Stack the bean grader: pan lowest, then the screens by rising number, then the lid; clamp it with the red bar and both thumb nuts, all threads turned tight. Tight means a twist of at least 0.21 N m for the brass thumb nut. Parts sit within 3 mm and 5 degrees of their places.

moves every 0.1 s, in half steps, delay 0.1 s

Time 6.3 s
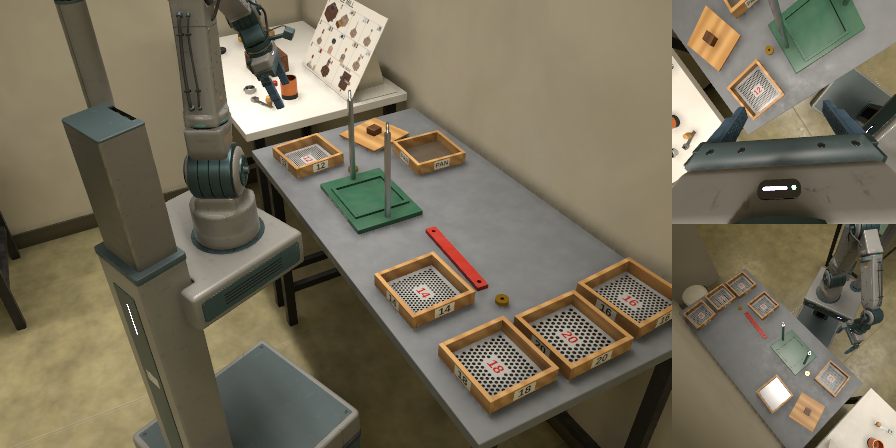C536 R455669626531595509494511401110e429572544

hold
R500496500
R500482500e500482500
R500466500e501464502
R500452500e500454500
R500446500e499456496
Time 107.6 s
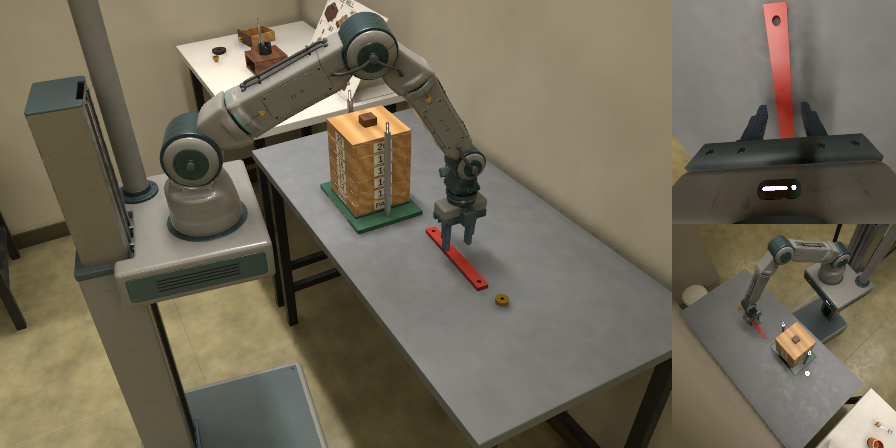C536 R558731538499600501593500536047e508602522

hold
hold
hold
R500500500
R499504502
R497508505
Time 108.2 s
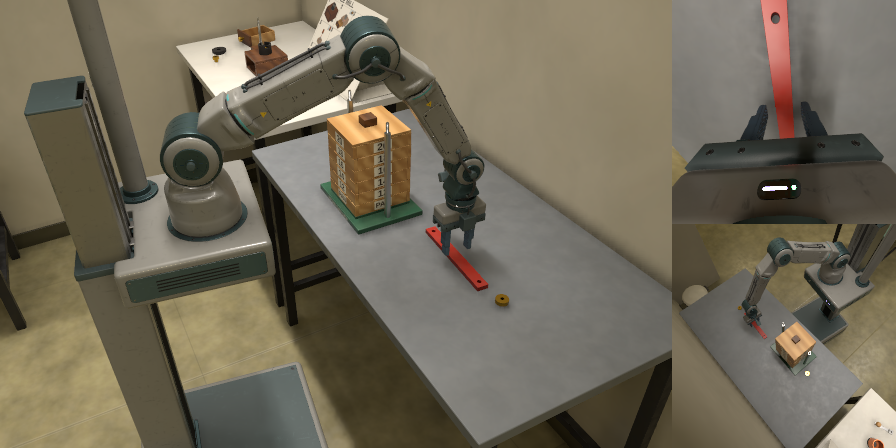C536 R558733538500600501593500536047e508603523

R497510505
R499510502
R500512500
R500512500
R500512500
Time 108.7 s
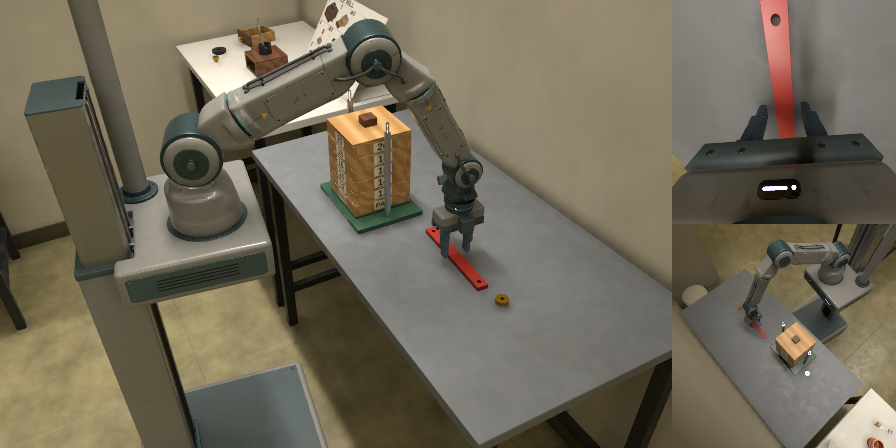C536 R558736539500600501593500536047e509605524

R500512500
R500512500
R500512500
R500510500
hold
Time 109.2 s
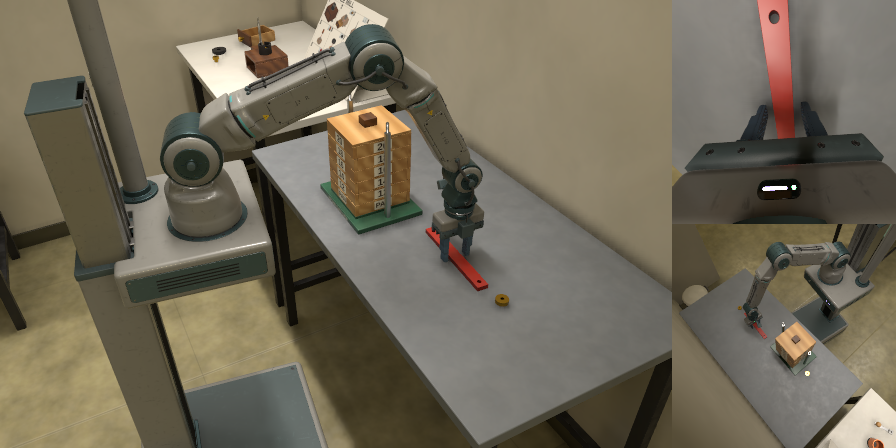C536 R558739539500600501593500536047e510607524

R500502500
hold
hold
R500500500500500500460
R500500500500500500460
R500500500500500500464
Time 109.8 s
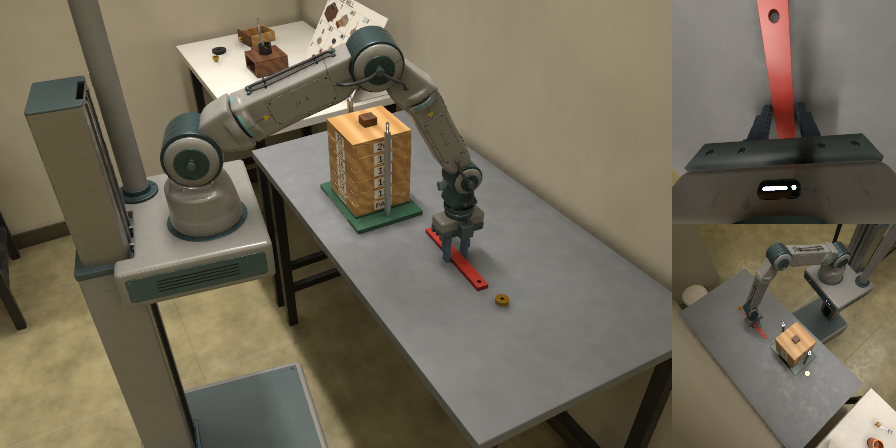C536 R558739539500600501593500536027e510607524

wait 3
R500476500e493482492
R500448500e484462490
R497422503e473442494
R494410508e468436497
R490400516e460430499
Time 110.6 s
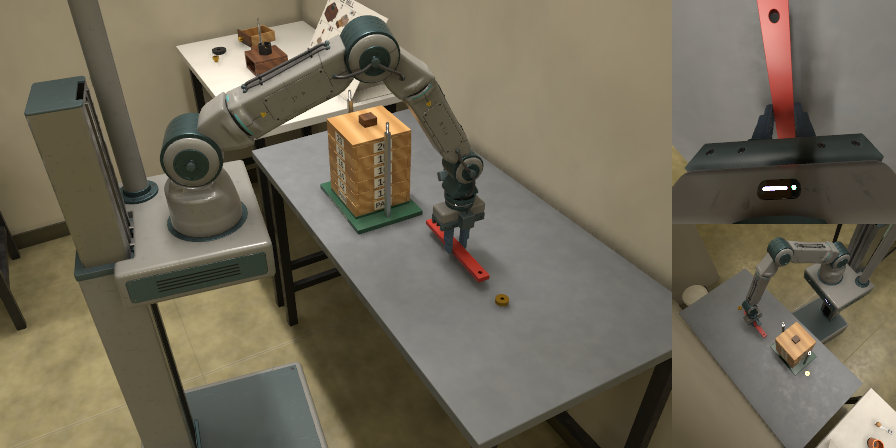C536 R557727539500600501593499536027e505597523

R485396521e455430503
R481396527e450432507
R478396530e448436507
R476398532e447440505
R475400535
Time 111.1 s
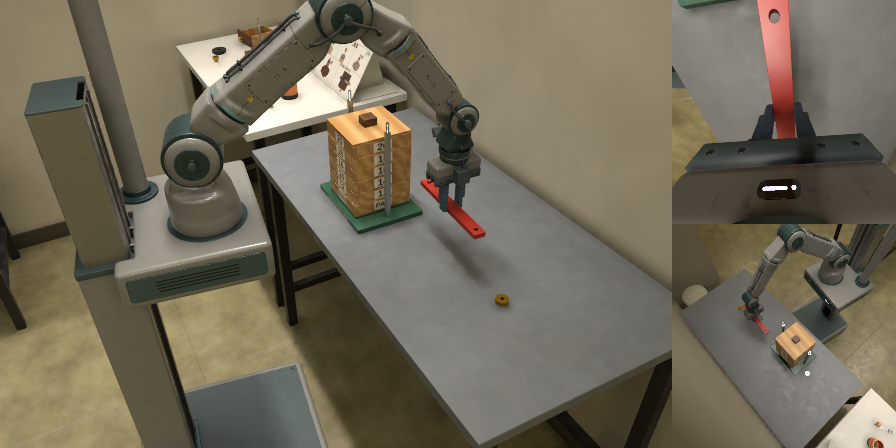C536 R553700546500600501593500536027e492579524

R470404540
R468406545
R463412551501498502500
R458418556
R453430564
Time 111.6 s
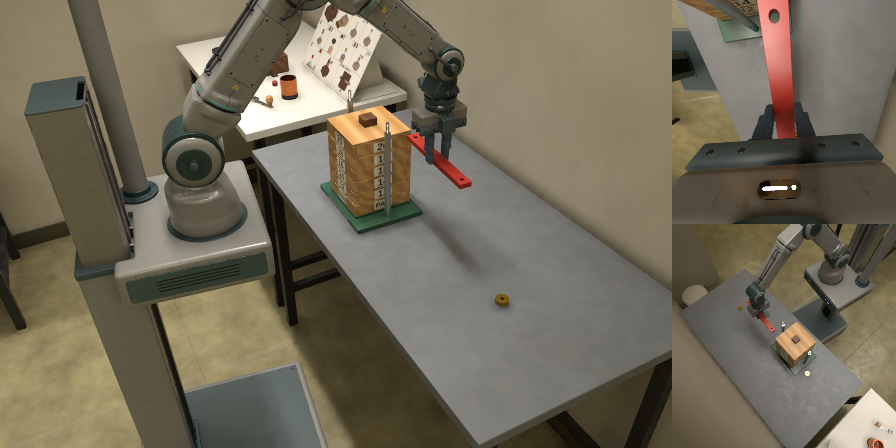C536 R544676557499600501593500537027e477566527

R446438571500498500500
R443448576
R443456580
R439466581
R437472584500498500500
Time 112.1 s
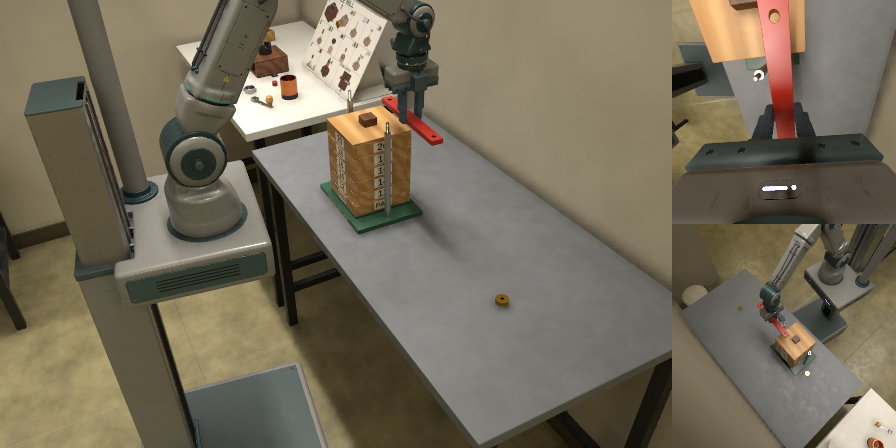C536 R529662577499600501592500538027e465561533

R437478582
R441482581500498500500
R447488572e491500519
R452498563502498501500e497502518
R465514544502498501500
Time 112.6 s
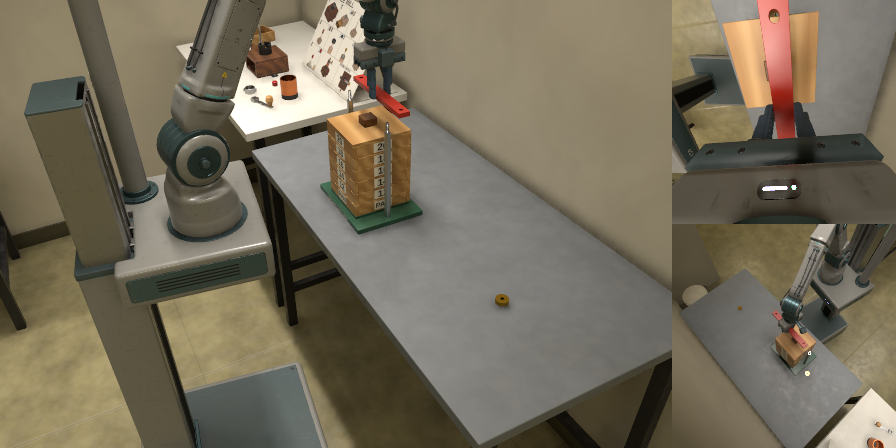C536 R514657597499600501592500539027e461560539

R478528530
R490532516
R497528505
R499516498
hold
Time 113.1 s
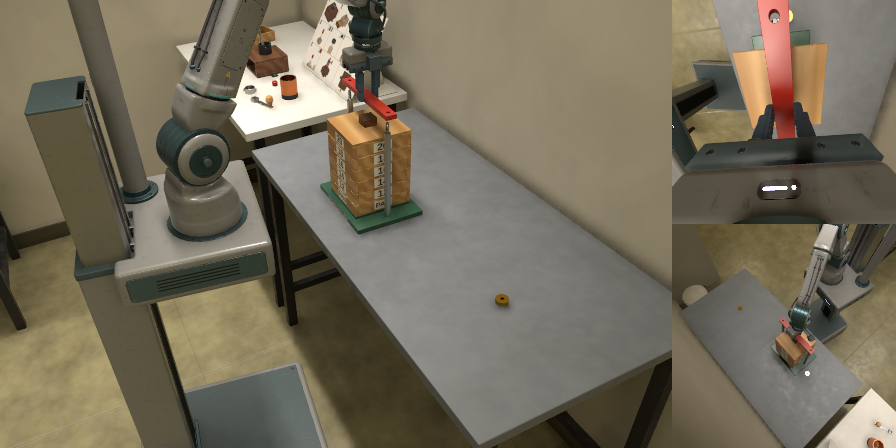C536 R509664603499600502592500540027e462562542

hold
hold
R500500500
R499504502
R499506502498498501500
R498508501
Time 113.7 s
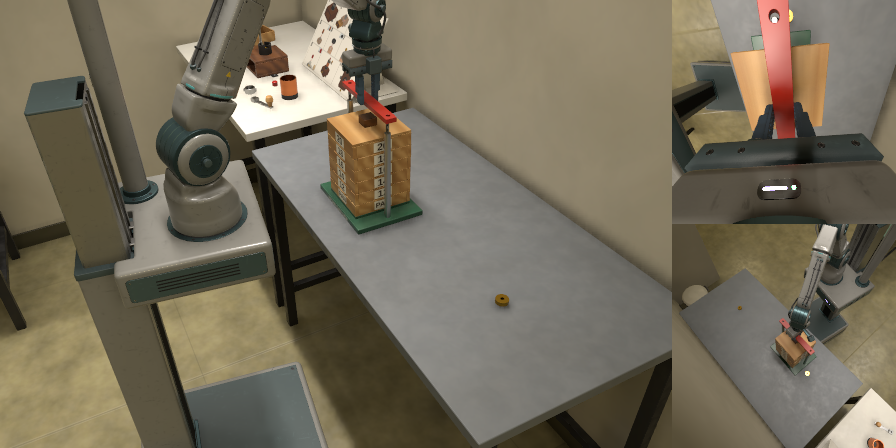C536 R509666603499600501591501541027e463562543

R500510500
R499510498
R499510498
R500510500
R500510500
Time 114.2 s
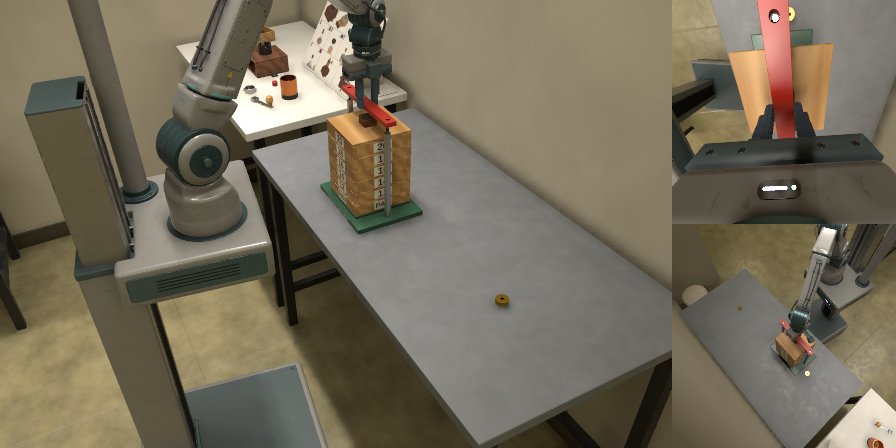C536 R509669603499600501591501541027e464563544

R500510500
R500510500
R500508500
R500508500
R500510500
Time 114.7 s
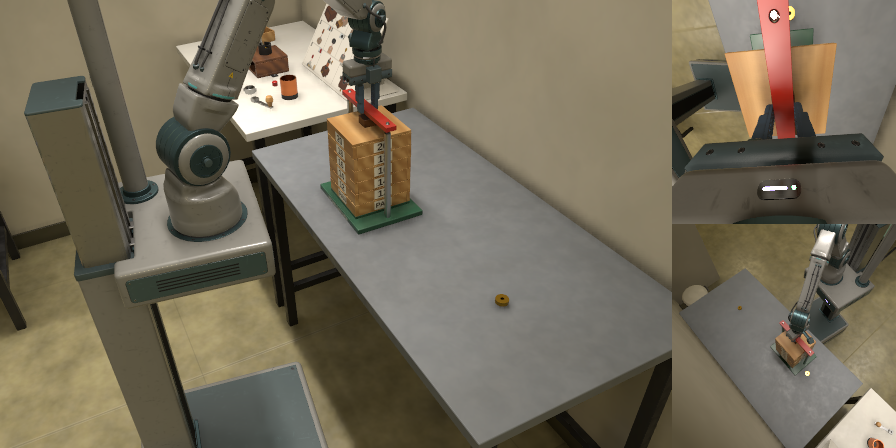C536 R509671603499600501591501541027e465564545

R499510498
R499510498
R500508500
R500508500
hold
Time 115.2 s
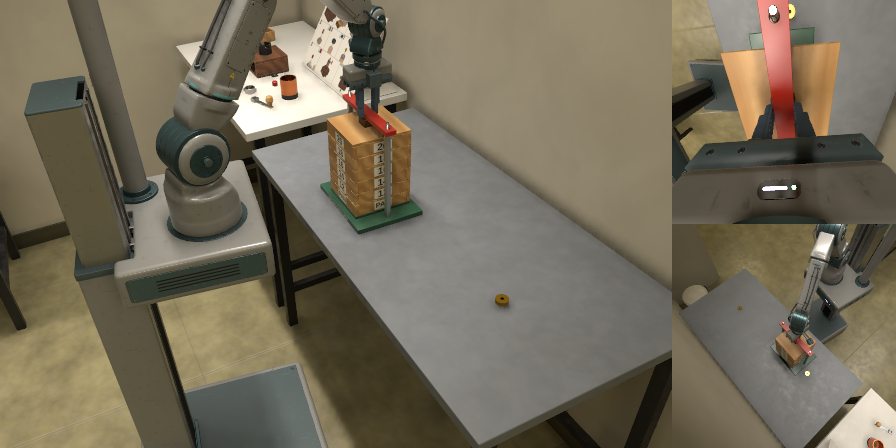C536 R509674603499600501591501541027e466565545

hold
R500498500
hold
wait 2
R500500500500500500520
hold
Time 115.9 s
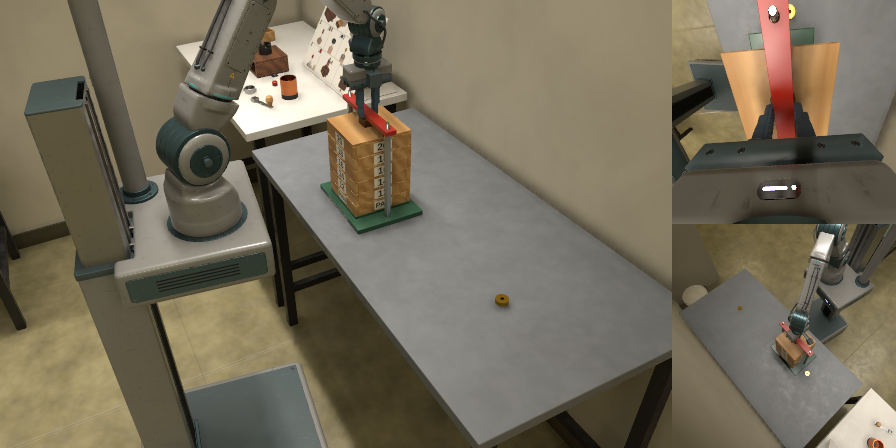C536 R509674603499600501591501541027e466565545

hold
hold
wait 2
R500476500
R502450493500498500500
R510444472502490499500
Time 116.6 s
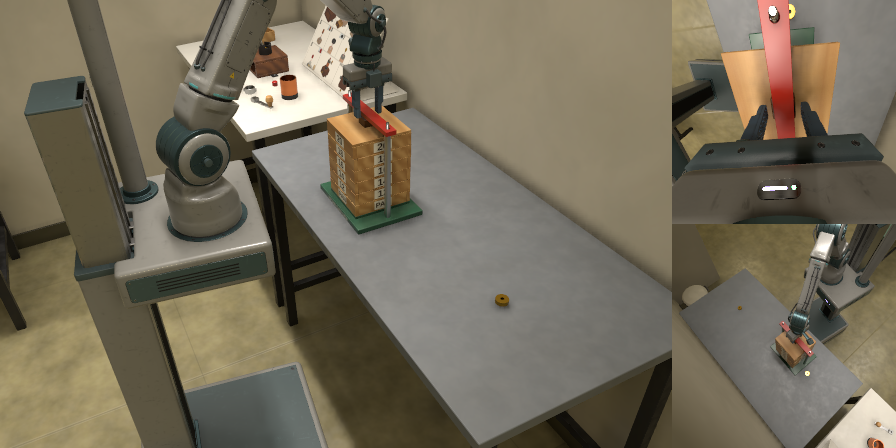C536 R509671603499600501591501541047e464563544

R523454445500478500500
R538470419500468500500
R546484405500460500500
R554502400500456500500
R559516403498456499500
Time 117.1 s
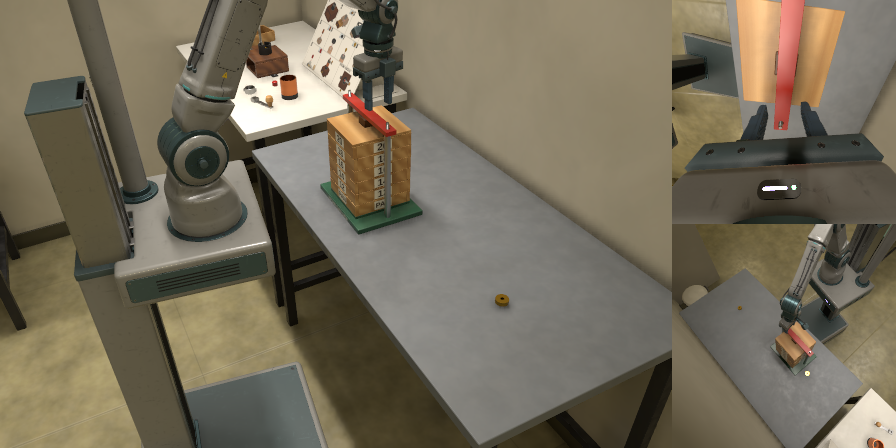C536 R518662585499600501578500563047e463559532

R560532407498456501500
R561542413500456500500
R562546414500458500500
R563550416499458498500e553526461
R561552417499458498500
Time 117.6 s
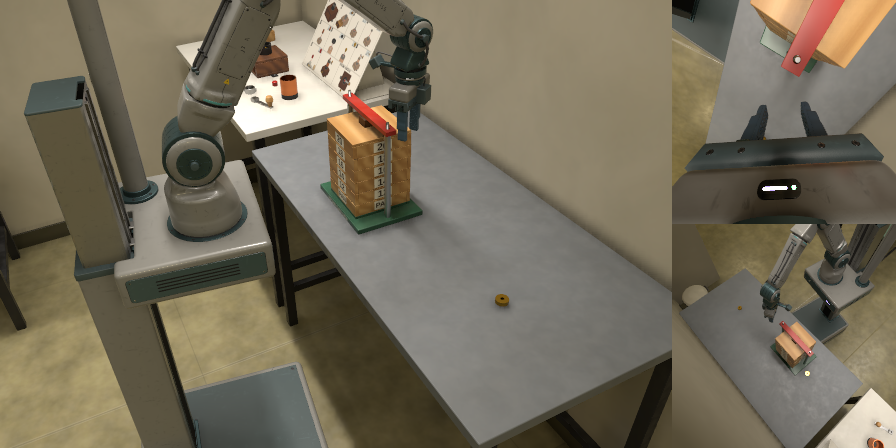C536 R534672562499600501547500588047e474564522

R559554418500458500500
R557556420500460500500
R558558422499460498500
R557560420499462498500
R555560419500464500500
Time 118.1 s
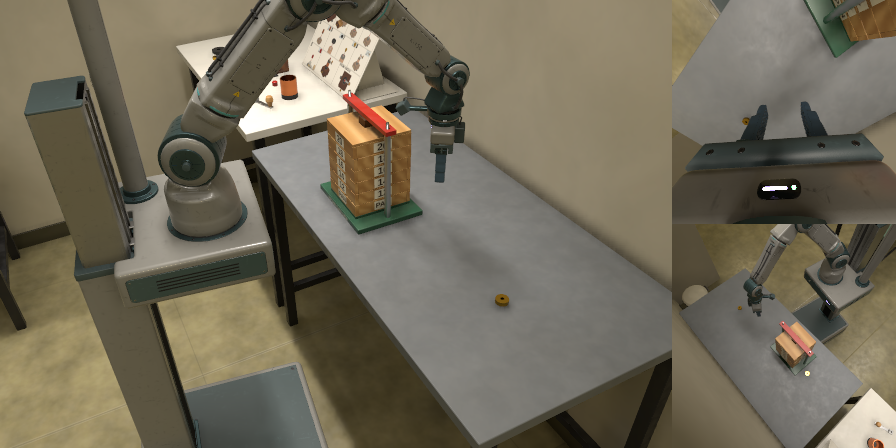C536 R550686540500600501511499599047e488574511

R555560419500466500500
R555562419499468498500
R554562421499470498500
R552562422500472500500e540566444
R549564420500474500500
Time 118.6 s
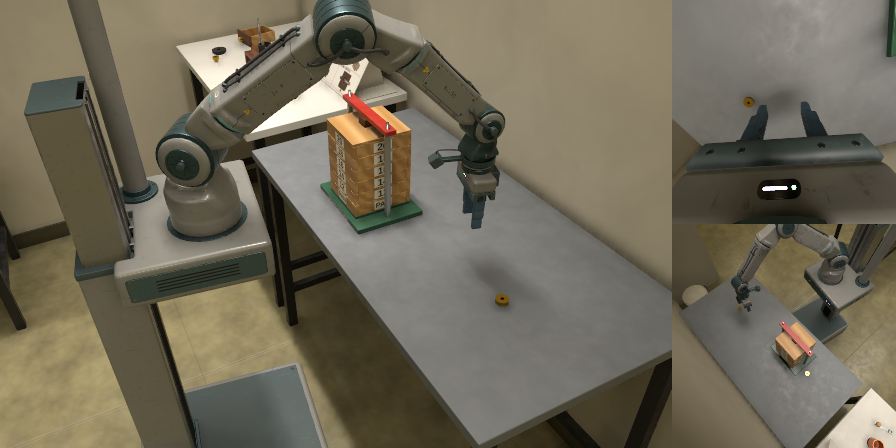C536 R565703519499600501481499598047e501590498

R549568420499476498500
R544568430499478498500
R537568443499482498500
R525566459500488500500
R515564475500492500500
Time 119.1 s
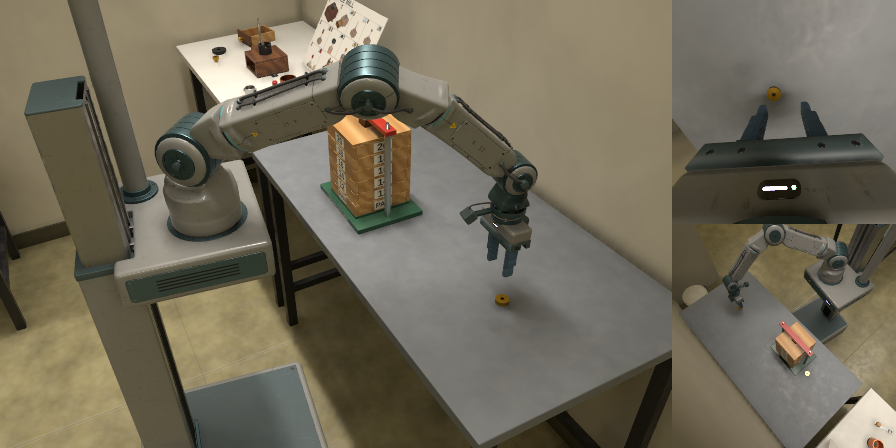C536 R576721501499600501462499593047e509609488

R507554489
R503542497
R500524500499500498500
hold
hold
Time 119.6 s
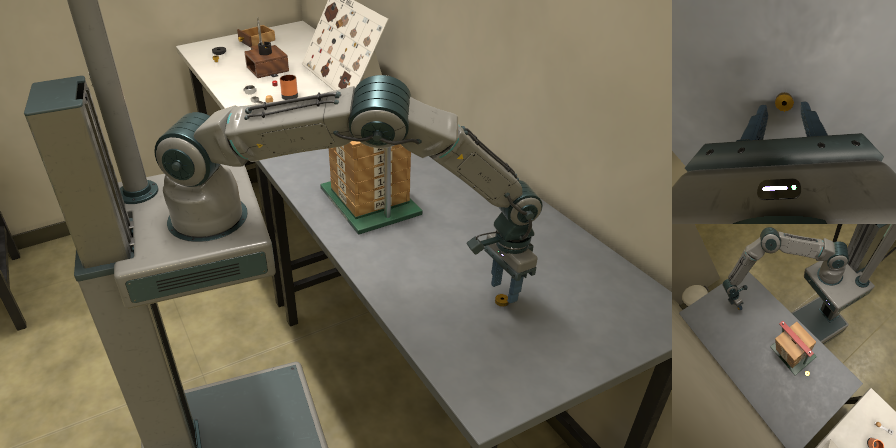C536 R577732499500600501460499592047e511616488

R500498500
hold
R500504500
R498508501
R498512501
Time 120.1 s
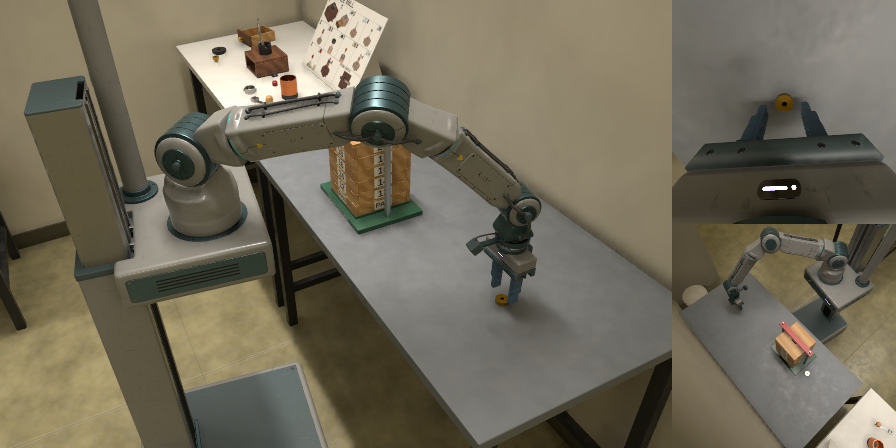C536 R577733499500600501460499592047e511617488

R498512501
R500512500
R500512500
R500512500
R500510500
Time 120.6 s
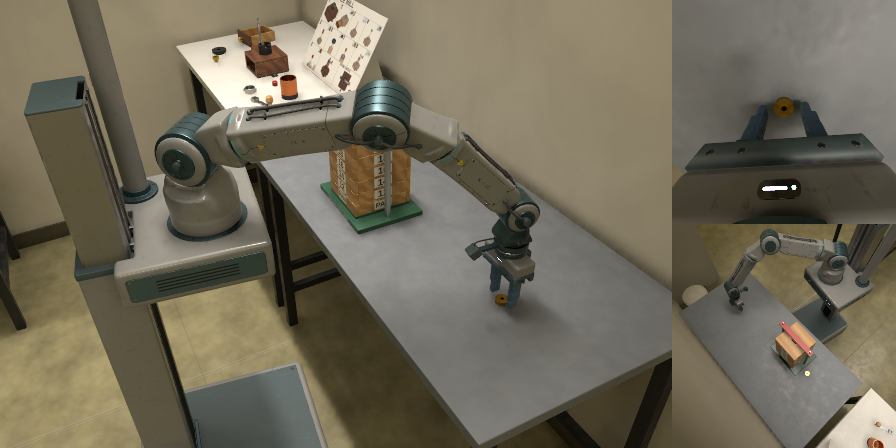C536 R577736499500600501460499592047e512619488

R501510502
R501510502
R500512500
hold
R500504500
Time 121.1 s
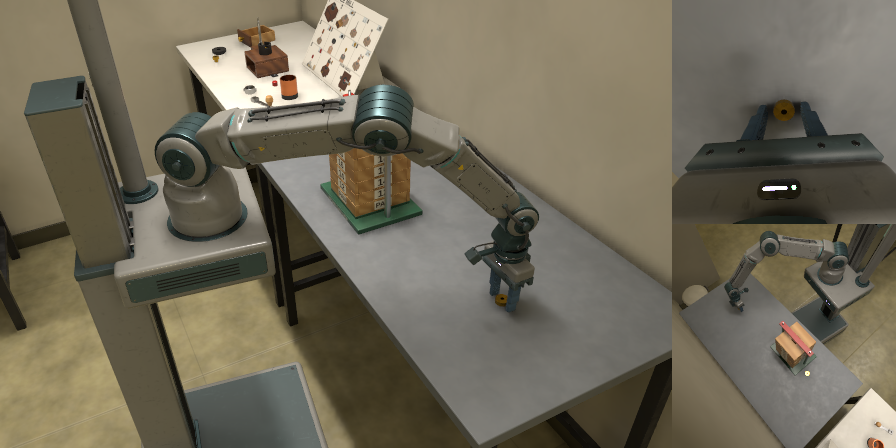C536 R577739499500600501460499592047e512621488

hold
hold
R498500501500500500460
R498500501500500500460
R500500500500500500467
hold
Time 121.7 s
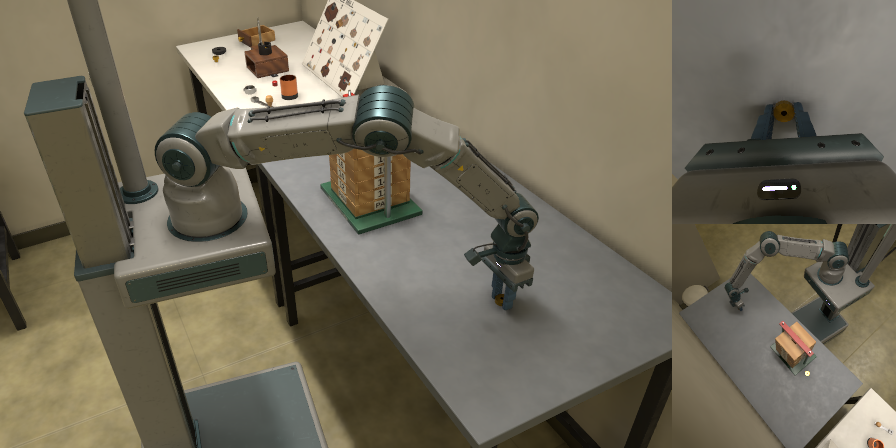C536 R577739499500600501460499592028e512621488

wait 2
R500474500
R499448502500498500500
R493424511500492500500
R486418523500482500500e476436497
R476414539500470500500
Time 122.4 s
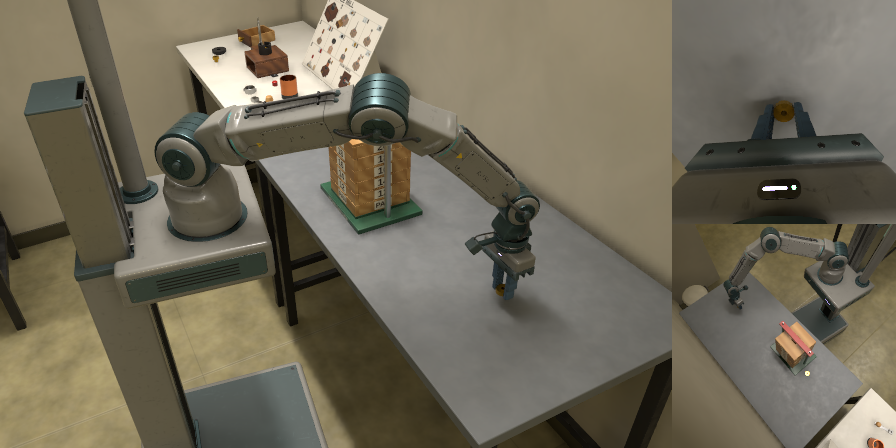C536 R576727500500600501456499590028e509610488

R466416552499460502500
R461418564498452501500
R458424569500446500500
R456428570501440502500
R456430568501436502500
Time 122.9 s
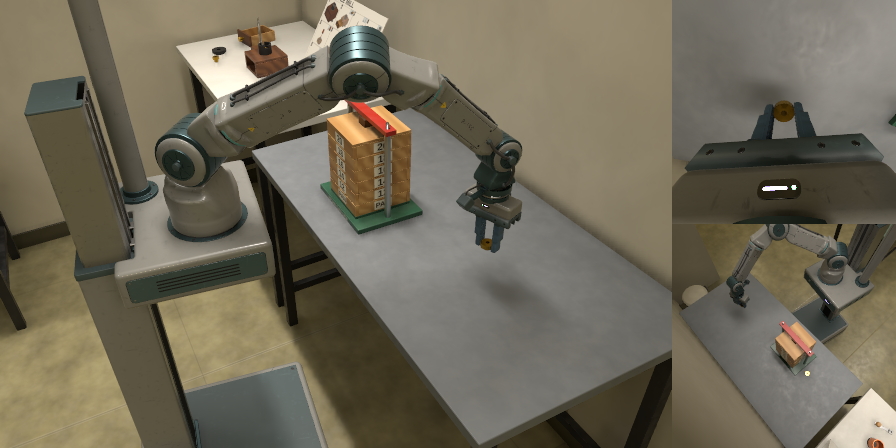C536 R567706516500600500424500564028e500592492

R454432570501432502500
R453432573501426502500e470458503
R453434573500420500500e471464500
R452436571500416500500
R452438569500414500500
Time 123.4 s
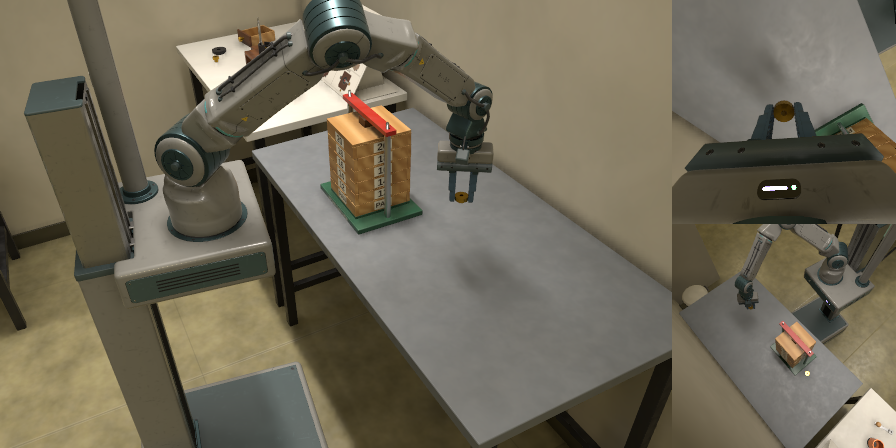C536 R554688534500600500400500502028e492580493

R452440569501414502500
R450442569501412502500
R451444567500412500500
R449446567500412500500e490488501
R449448567500412500500
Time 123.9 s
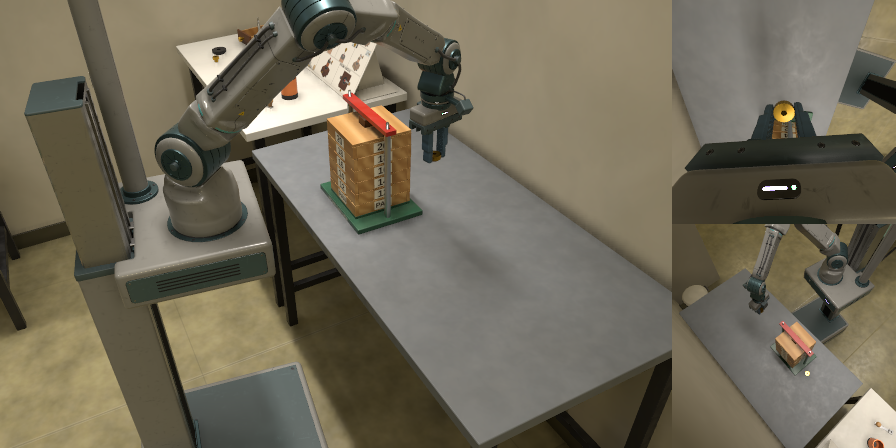C536 R541672552501600500429500429028e487575494

R451452565501414502500
R452456563501414502500
R453464560501414502500
R455472558500418500500
R459480550500426500500e517514507
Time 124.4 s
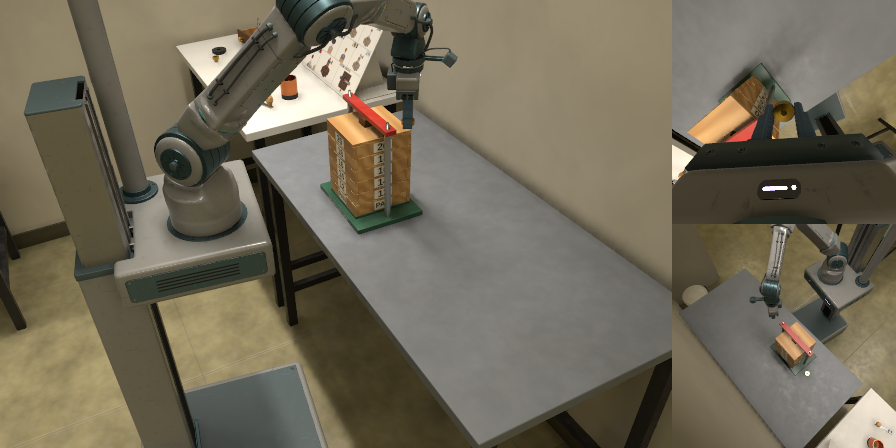C536 R528661569500600500501500400028e487574496

R463490544500434500500
R472506533501448502500
R479518527501460502500
R488524514500478500500
R495524504
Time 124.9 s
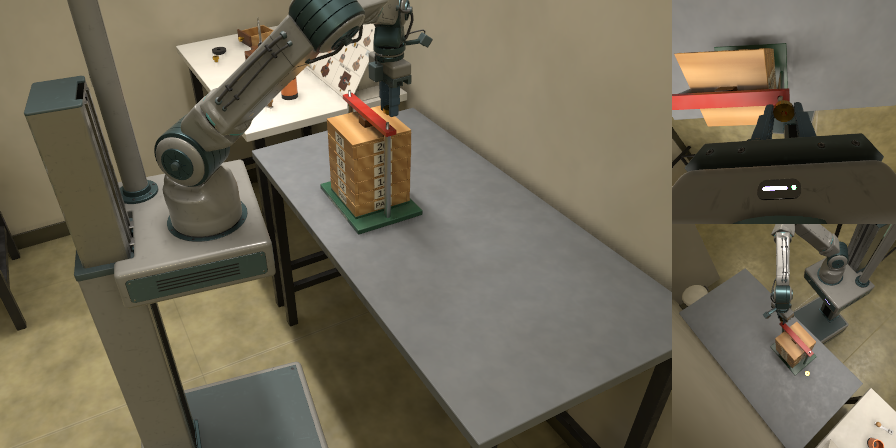C536 R520661578500600500549500413028e492579499

R499516498
R500506500
hold
hold
hold
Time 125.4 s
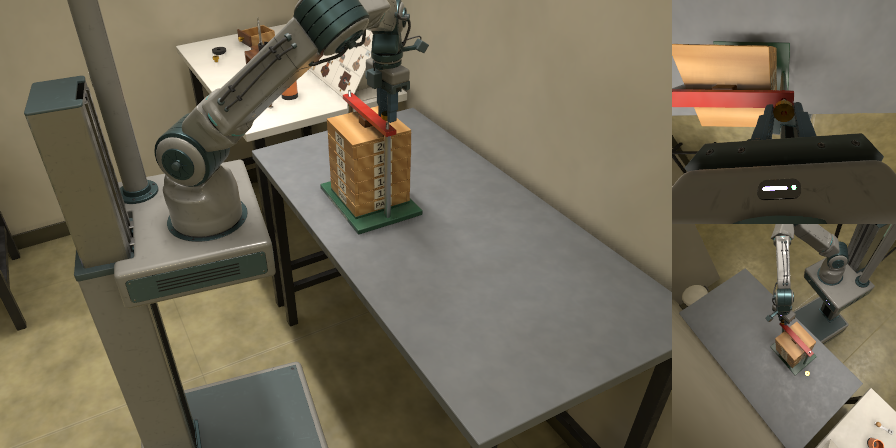C536 R520664578500600500549500413028e492579499

R501502502
R501506502
R501510502
R500510500
R499510498
R499510498
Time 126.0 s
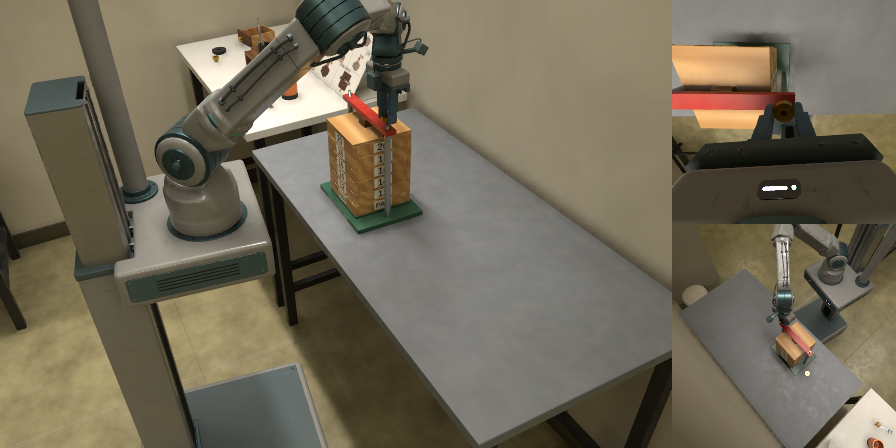C536 R520666579500600500549500413028e493580499

R500512500
R500512500
R500512500
R500510500
hold
